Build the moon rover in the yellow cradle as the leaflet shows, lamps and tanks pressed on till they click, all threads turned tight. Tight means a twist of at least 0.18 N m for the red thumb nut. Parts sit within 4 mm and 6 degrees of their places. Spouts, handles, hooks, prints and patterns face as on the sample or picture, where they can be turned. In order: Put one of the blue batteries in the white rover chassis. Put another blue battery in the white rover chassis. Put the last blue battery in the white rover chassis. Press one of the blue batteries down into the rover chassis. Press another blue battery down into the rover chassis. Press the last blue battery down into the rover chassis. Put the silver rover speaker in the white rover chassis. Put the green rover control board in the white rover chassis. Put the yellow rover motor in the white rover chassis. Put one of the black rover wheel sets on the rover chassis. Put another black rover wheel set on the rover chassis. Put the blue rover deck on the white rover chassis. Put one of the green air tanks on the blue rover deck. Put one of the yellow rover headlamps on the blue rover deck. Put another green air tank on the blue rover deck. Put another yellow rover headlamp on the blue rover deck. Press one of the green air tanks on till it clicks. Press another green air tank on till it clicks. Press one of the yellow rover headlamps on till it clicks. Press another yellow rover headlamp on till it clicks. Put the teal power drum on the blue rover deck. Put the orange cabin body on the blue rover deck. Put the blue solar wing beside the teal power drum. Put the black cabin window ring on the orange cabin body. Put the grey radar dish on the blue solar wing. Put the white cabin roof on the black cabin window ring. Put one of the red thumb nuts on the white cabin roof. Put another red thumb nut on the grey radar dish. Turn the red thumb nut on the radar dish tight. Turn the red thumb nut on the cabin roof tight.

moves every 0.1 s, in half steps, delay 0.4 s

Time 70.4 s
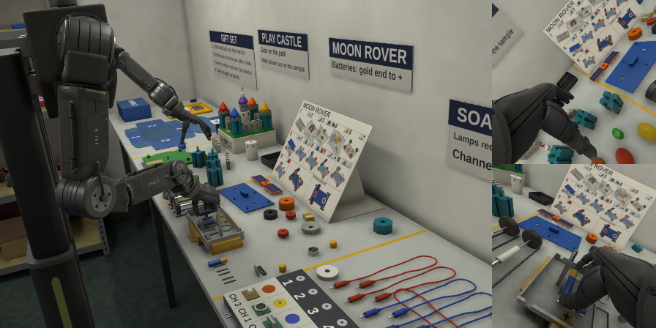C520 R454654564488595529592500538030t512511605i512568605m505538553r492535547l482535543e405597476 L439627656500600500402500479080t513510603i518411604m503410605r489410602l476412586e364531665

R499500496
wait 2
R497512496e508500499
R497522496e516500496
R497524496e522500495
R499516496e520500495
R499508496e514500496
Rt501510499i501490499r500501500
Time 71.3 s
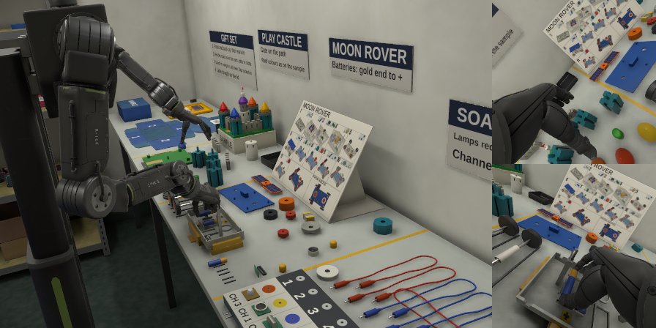C520 R454655564488595529592500538030t512511605i512568605m505538553r492535547l482535543e406597476 L439626656500600500402500479080t513510603i518411604m503410605r489410602l476412586e364531665

Rt500504500i500497500
Rt500499500i500501500r500499500
Ri500501500r500499500
Rt500498500i500502500
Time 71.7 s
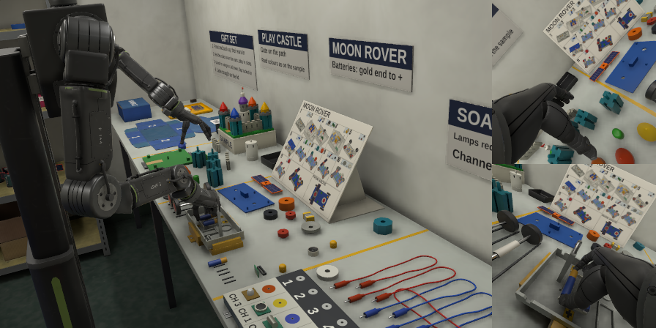C520 R454658564489595529592500538030t512511605i513568606m505538553r492535547l482535543e408597475 L439626656500600500402500479080t513510603i518411604m503410605r489410602l476412586e364531665

Rt500498500i500503500
Rt500496500i500505500
Ri499506500
R500502498i499506500
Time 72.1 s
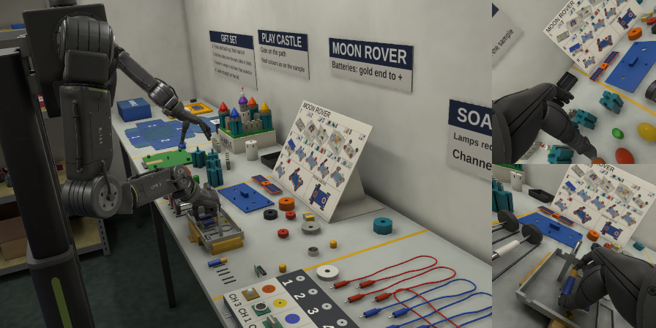C520 R454658564489595529592499538032t512508605i513569605m505538553r492535547l482535542e408597475 L439627656500600500402500479080t513510603i518411604m503410605r489410602l476412586e364531665

hold
Ri500499500m500499503r500500502l500500501
Ri500497500m500500505r500499503l500499504
Rm500500505l500499503
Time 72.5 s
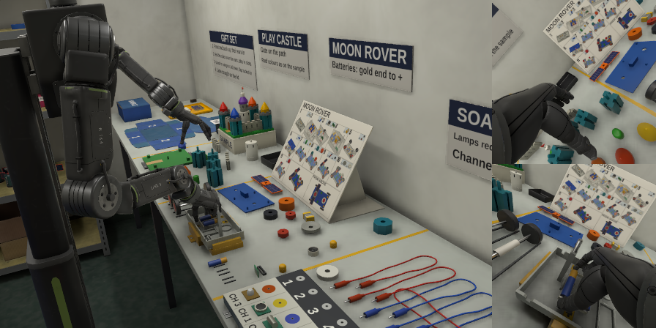C520 R454658564488595529592500538039t512505605i512575605m505538553r492535547l482535542e408597475 L440627656500600500402500479080t513510603i518411604m503410605r489410602l476412586e364531665

Rt500501500m500500505r500499505l501499505
Rm500499504
Rr499500503l501499502
Rl500500501
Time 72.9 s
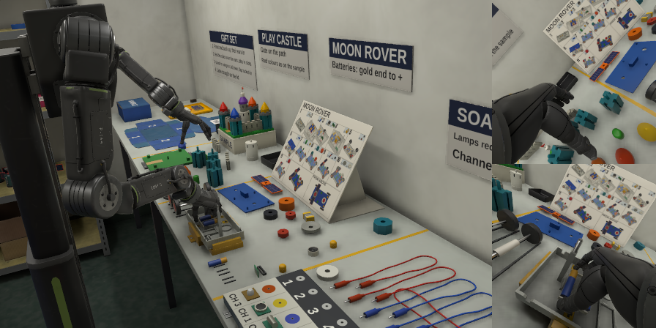C520 R454658564488595529592500538039t512504605i512574605m505537557r492534550l482534545e408597475 L439626656500600500402500479080t513510603i518411604m503410605r489410602l476412586e364531665

R499486496i501499500r500500501
R499464496
R499434494500494500500
R501404490498484498500m500500501l500500501
R502400484498472498500t500497500i499503500r500500501
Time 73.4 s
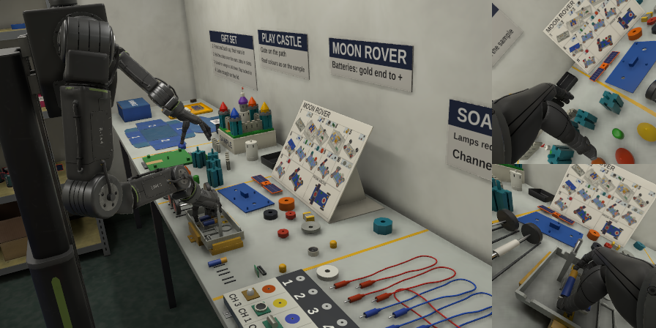C520 R454658564488595529592500538037t512505605i512574605m505536561r491534554l482533549e408597475 L439627656500600500402500479080t513510603i518411604m503410605r489410602l476412586e364531665

R505420477498462498500
R504452473496456499500i500503500
R506476471496452499500
R506490471496450499500
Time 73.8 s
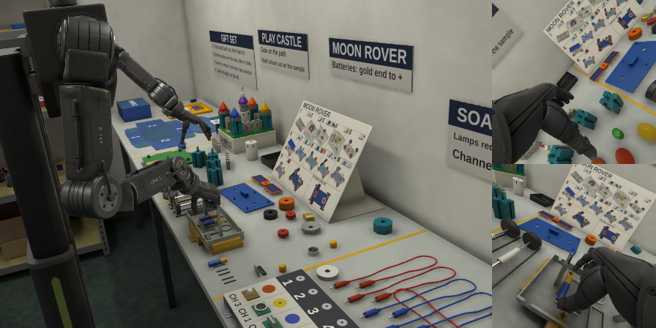C520 R454647563488595527591500542037t512505605i513573605m505536562r492534555l482533549e411596470 L439627656500600500402500479080t513510603i518411604m503410605r489410602l476412586e364531665

R506496471498450498500
R506498471497452496500
R506498471497452496500
R506498471497452496500
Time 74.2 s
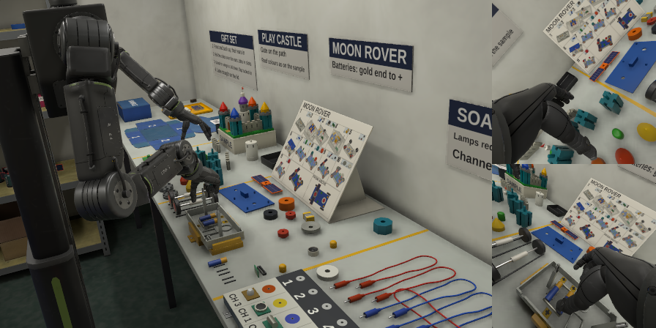C520 R455639559483596521577500564041t512503605i513576605m505536562r492534555l482533550e425592461 L440627656500600500402500479080t513510603i518411604m503410605r489410602l476412586e364531665

R506500469497452496500
R506500469497452496500
R506500471499452496500
R506498471500452498500
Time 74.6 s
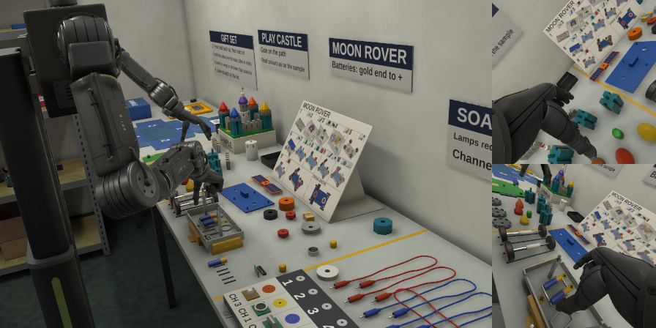C520 R456638554480597514556500583041t512503605i513576605m505536562r492534555l482533550e437586455 L439626656500600500402500479080t513510603i518411604m503410605r489410602l476412586e364531665

R506498471499452496500
R506498471499452496500
R504498471499452496500
R504500471499452496500
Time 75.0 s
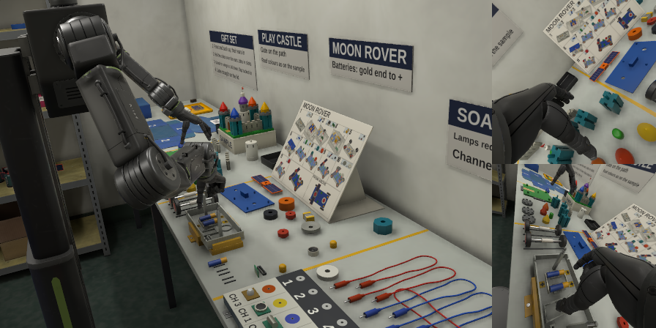C520 R457638549479598507531500595041t512503605i513576605m505536562r492534555l482533550e448579452 L440626656500600500402500479080t513510603i518411604m503410605r489410602l476412586e364531665

R504498471499452496500
R504500471499450496500
R504498471501450496500
R504498471501450496500
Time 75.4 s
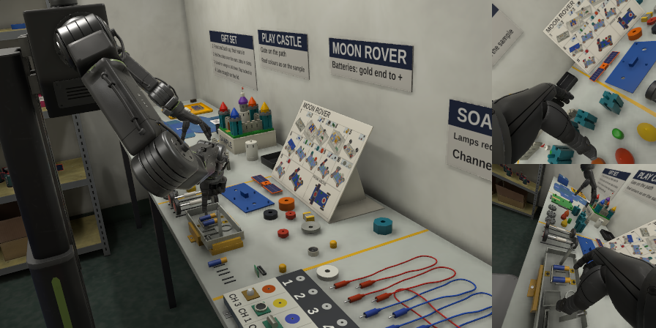C520 R458638544481598501504500600041t512503605i513576605m505536562r492534555l482533550e456573451 L440626656500600500402500479080t513510603i518411604m503410605r489410602l476412586e364531665

R504498471501452496500
R504498471501452496500
R504500469501452496500
R502500469501452496500
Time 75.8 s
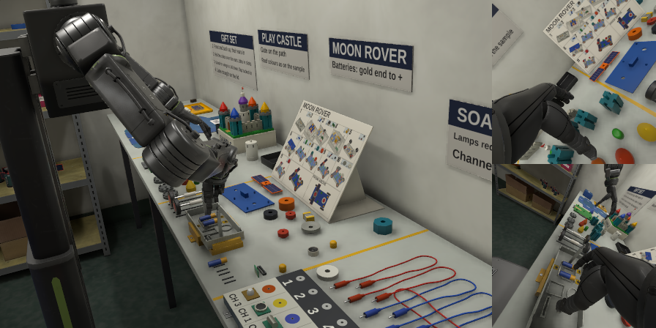C520 R459638540484599496476500597041t512503605i513576605m505536562r492534555l482533550e461569451 L440626656500600500402500479080t513510603i518411604m503410605r489410602l476412586e364531665

R502500471501452496500
R504498471504452497500
R504498471504452497500
R504498471504452497500
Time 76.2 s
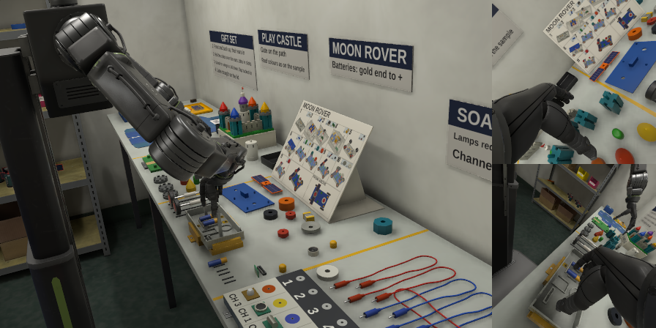C520 R460638535488599493450500587041t512503605i513576605m505536562r492534555l482533550e463567452 L440626656500600500402500479080t513510603i518411604m503410605r489410602l476412586e364531665

R504500469504452497500
R504500469504450497500
R504498469504452497500
R504498471504452497500e522486513
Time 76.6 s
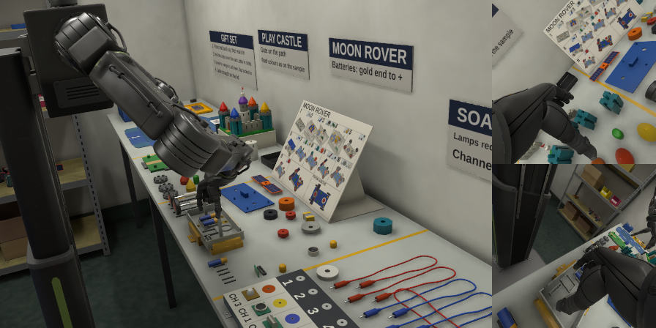C520 R460638530492599492428500570041t512503605i513576605m505536562r492534555l482533550e465567454 L440626656500600500402500479080t513510603i518411604m503410605r489410602l476412586e364531665

R502500471504452497500e530476516
R504500471504452497500e537468519
R504500469504452499500e537464519
R504498469504452499500e537464521
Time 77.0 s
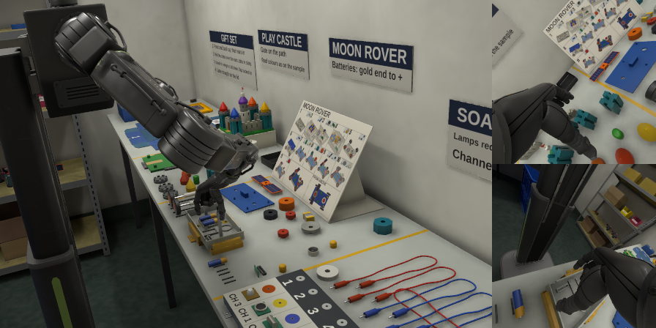C520 R461638525496600493412500547041t512503605i513576605m505536562r492534555l482533550e467565455 L440626656500600500402500479080t513510603i518411604m503410605r489410602l476412586e364531665

R504498469504452499500e535464521
R504498469504452499500e534464524
R504498469504452499500e532464526
R506504469504452499500e532464528
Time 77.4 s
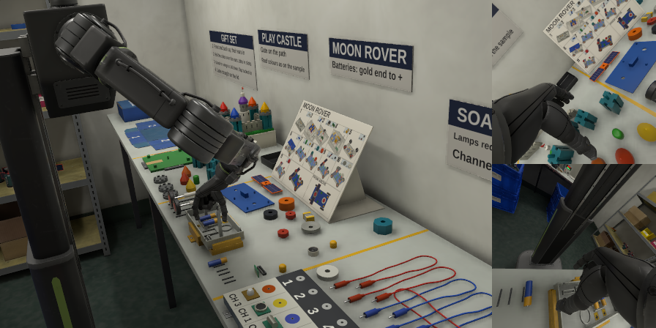C520 R462638521499600495402500521041t512503605i513576605m505536562r492534555l482533550e473560458 L440626656500600500402500479080t513510603i518411604m503410605r489410602l476412586e364531665

R506512469504452501500e528470530
R506534471504454501500e519492534
R504568473502460502500e505522540
R501584480502468500500e496540541
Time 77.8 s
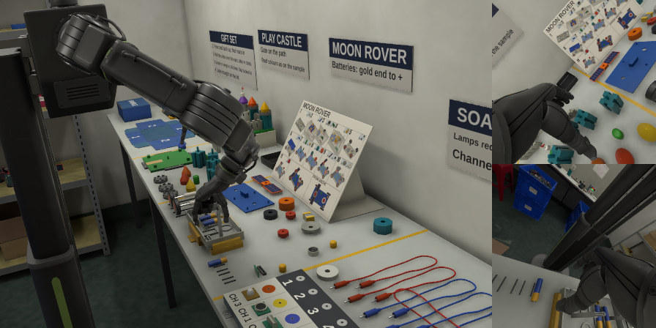C520 R463638516500600497400500493041t512503605i513576605m505536562r492534555l482533550e479554461 L440626656500600500402500479080t513510603i518411604m503410605r489410602l476412586e364531665

R500580486e491542536
R499558492
R497534496500496500500
R498518498
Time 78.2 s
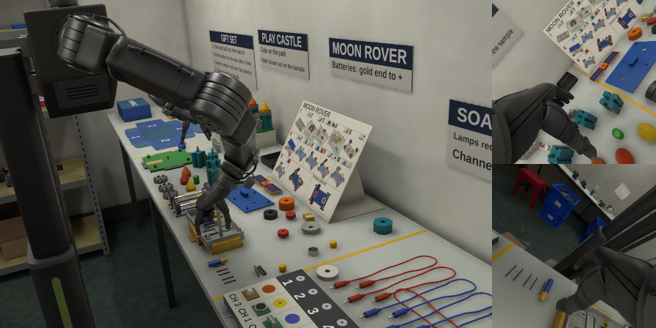C520 R464646511500600499405500468041t512503605i513576605m505536562r492534555l482533550e481555467 L440626656500600500402500479080t513510603i518411604m503410605r489410602l476412586e364531665

R500508498
hold
hold
hold
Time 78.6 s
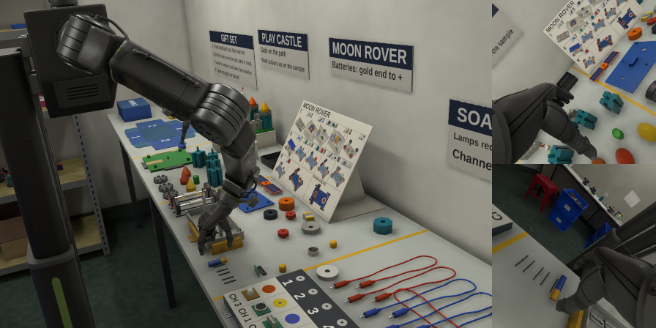C520 R464655510500600500408500462041t512503605i513576605m505536562r492534555l482533550e480559471 L440626656500600500402500479080t513510603i518411604m503410605r489410602l476412586e364531665

R500516498
R500530498502502498500
R500540498
R500538498t501502500i500498500
R500530498t501507500i500492500
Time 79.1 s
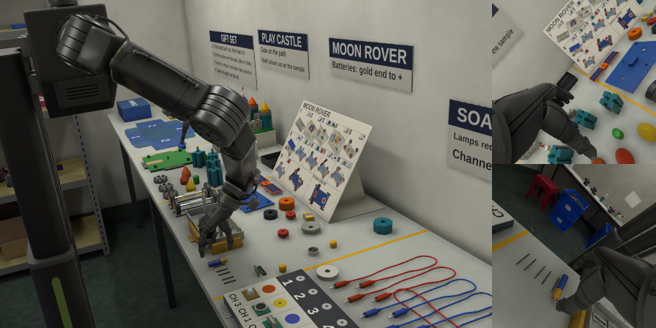C520 R464656510500600500408500462041t512503605i513576605m505536562r492534555l482533550e479560471 L440626656500600500402500479080t513510603i518411604m503410605r489410602l476412586e364531665

R498518498500500500500t500501500i500499500
Rt500505500i500495500m500500499r500500499l500500499
Rt499500500i500498500m500500501r499500500l500499500
Rt500503500i500496500
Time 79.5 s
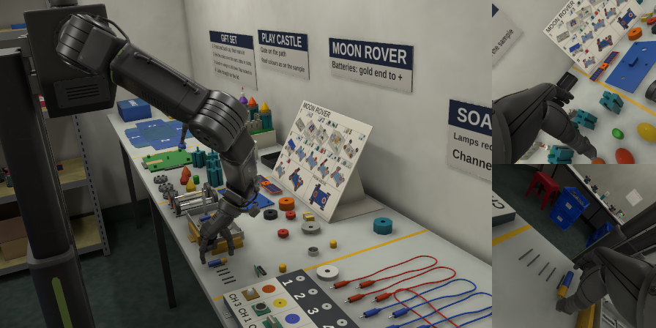C520 R464662510500600500407501463040t513503605i513575605m505536562r492534555l482533550e478564474 L440626656500600500402500479080t513510603i518411604m503410605r489410602l476412586e364531665

R500500498t500503500i500495500m500500501r500500501l500500501
hold
Rt500501500i500499500
Rt500506500i500494500m500500498r500500499l501500499
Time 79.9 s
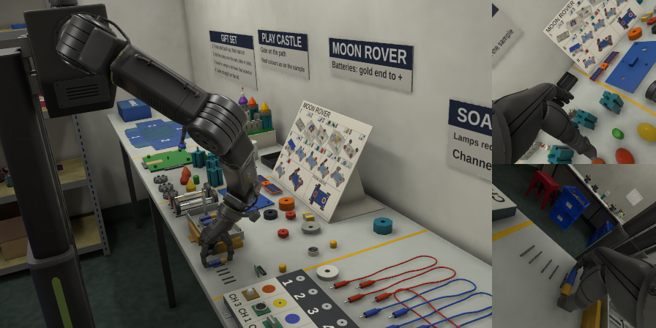C520 R464664510500600500407500463033t512507605i513570606m505536562r491533555l482533550e477565474 L440626656500600500402500479080t513510603i518411604m503410605r489410602l476412586e364531665

Rt501512499i501489499m500500497r500500497l501500498
Rt501514498i501487498
Rt501515498i501486498m500500497r500500497l501500498
R498488498i501486498l501500498
R498464498m500500497r500500498
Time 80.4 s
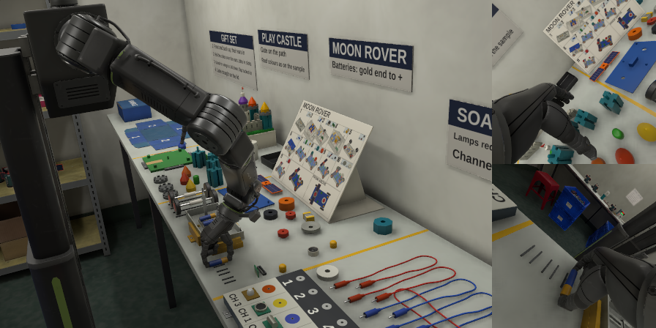C520 R464664510500600500407500463030t512509605i513568606m505536561r492533555l482533549e477565474 L440626656500600500402500479080t513510603i518411604m503410605r489410602l476412586e364531665

R498432498r500500498l500500498
R500398498e523438459
R500376500500504500500t500513499m500500497r500500498l500500498e524424454
R499362504500510500500e527412458
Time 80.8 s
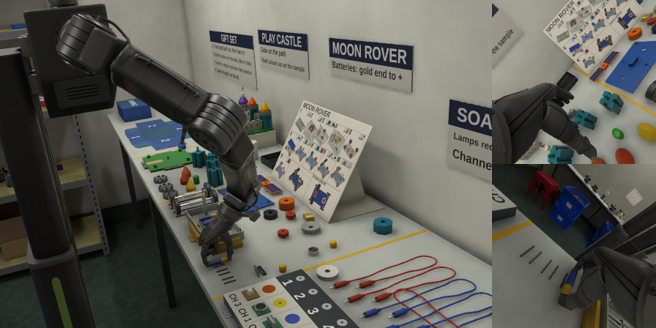C520 R464662510500600500407500463029t513510604i513567605m505536558r492533552l483533547e478564473 L440627656500600500402500479080t513510603i518411604m503410605r489410602l476412586e364531665

R495374509498520500500e519422463
R494400515498532500500i501487498m500501498r500501498l500501499e510442468
R493434521498542502500e503464475
R493464523498548502500l500501499e498484482
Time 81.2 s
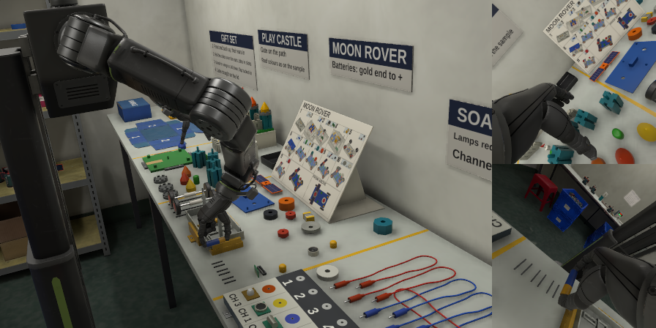C520 R464643511501600500407501464030t512509605i513567605m505537555r492533550l482533545e481552466 L440626656500600500402500479080t513510603i518411604m503410605r489410602l476412586e364531665

R493486525498550500500r499501499l500501499
R493498525498548500500
R493502525498548500500
R495504525498548500500
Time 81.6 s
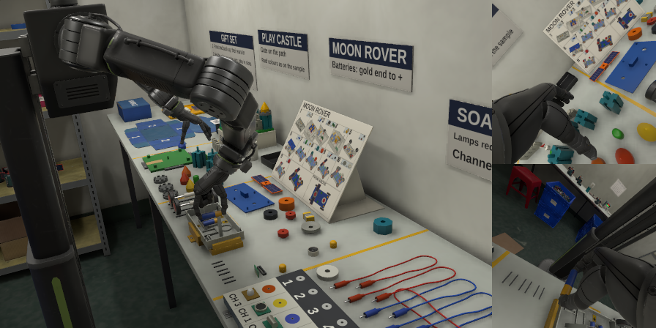C520 R464630514501600499401501485030t512509605i512567605m505537553r492534548l482534544e482544461 L439626656500600500402500479080t513510603i518411604m503410605r489410602l476412586e364531665

R495504525498550500500
R493504525498550502500r500501499
R493504525498548502500
R493502525498548502500
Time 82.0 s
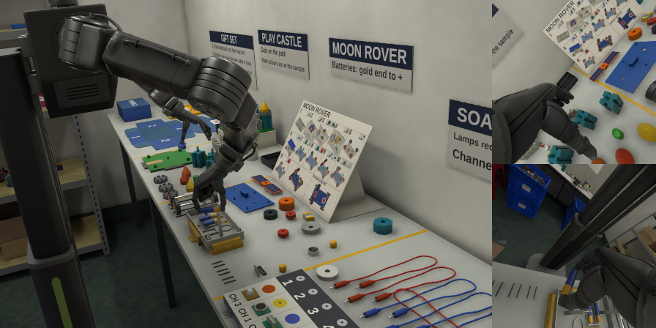C520 R463630518500600497401501513030t512509605i512567605m505538553r491535547l482535543e481545459 L440626656500600500402500479080t513510603i518411604m503410605r489410602l476412586e364531665

R495502525498548500500
R493504525498550500500
R493504525498550500500
R493502525500548502500
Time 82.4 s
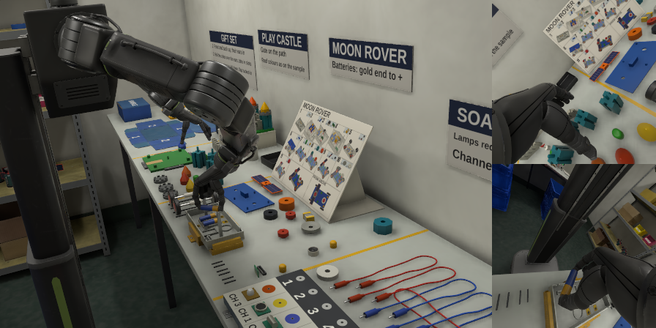C520 R462631523498600496408500540030t512509605i512567605m505538553r491535547l482535543e480546457 L440626656500600500402500479080t513510603i518411604m503410605r489410602l476412586e364531665

R493502525500548502500
R495504525500548502500
R495504525500548502500
R493502525500548502500
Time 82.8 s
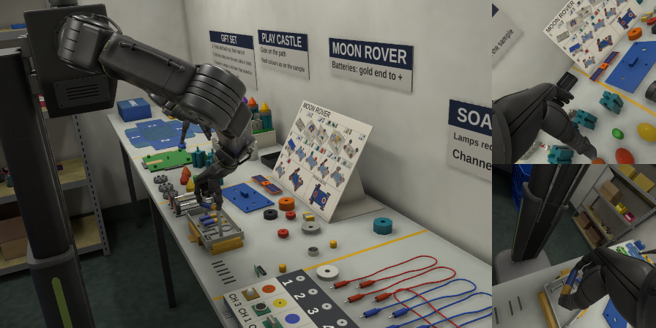C520 R461632527496600495423501564030t512509605i512567605m505538553r491535547l482535543e478547455 L440626656500600500402500479080t513510603i518411604m503410605r489410602l476412586e364531665

R493502523500548502500
R493502523498550502500
R493502525500550502500
R493502525500550502500
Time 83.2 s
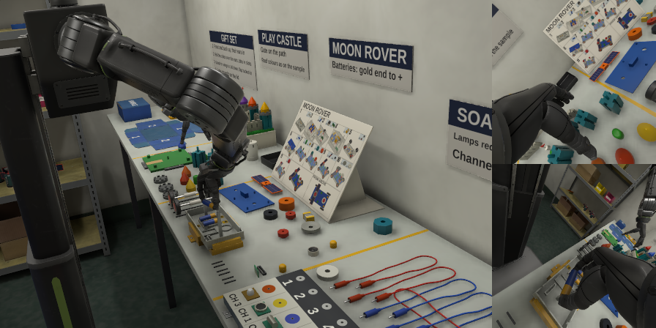C520 R461632532494600496444500583030t512509605i512567605m505538553r491535547l482535543e477548454 L440626656500600500402500479080t513510603i518411604m503410605r489410602l476412586e364531665

R493502525500548502500
R493504525500548502500
R493504525500550502500
R495504523500550502500
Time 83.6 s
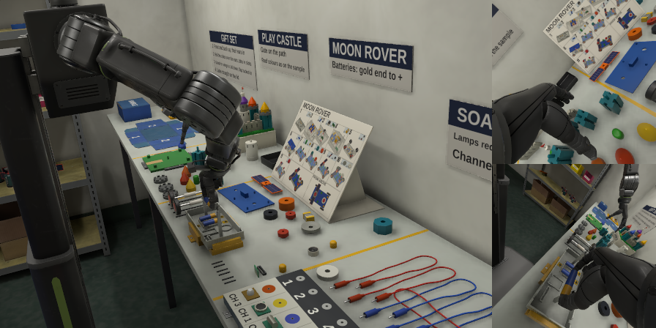C520 R460633536492600497470500595030t512509605i512567605m505538553r491535547l482535543e476550453 L440626656500600500402500479080t513510603i518411604m503410605r489410602l476412586e364531665

R495502523502550502500
R495502523502550502500
R495504525502550502500
R495504525502550502500
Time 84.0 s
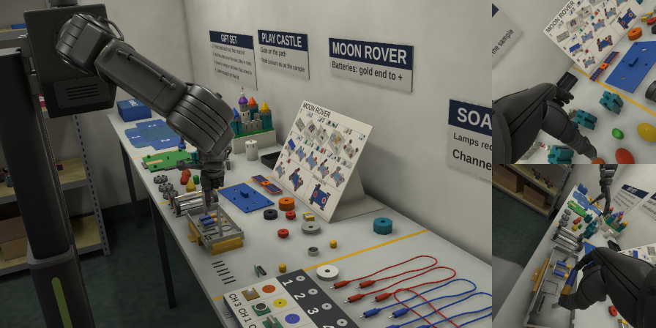C520 R459634541489599499497501600030t512509605i512567605m505538553r491535547l482535543e471557451 L440626656500600500402500479080t513510603i518411604m503410605r489410602l476412586e364531665

R493504525502550502500
R493502523502550502500
R493502523502550502500
R495504523502550502500e462548519
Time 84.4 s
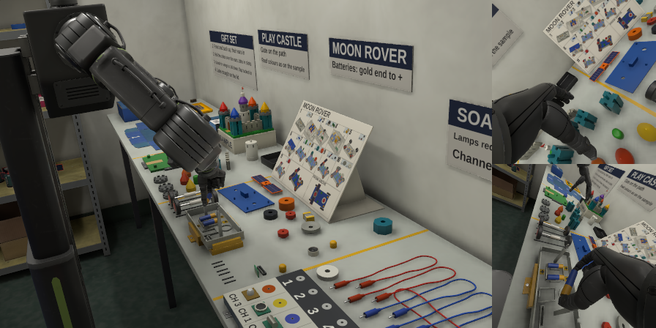C520 R458634545488599503525500597030t512509605i512567605m505538553r491535547l482535543e464566451 L439626656500600500402500479080t513510603i518411604m503410605r489410602l476412586e364531665

R493504523502550502500e463546523
R493504525502548502500e459548528
R493502525502548502500e456548530
R493502523502548502500e454548535
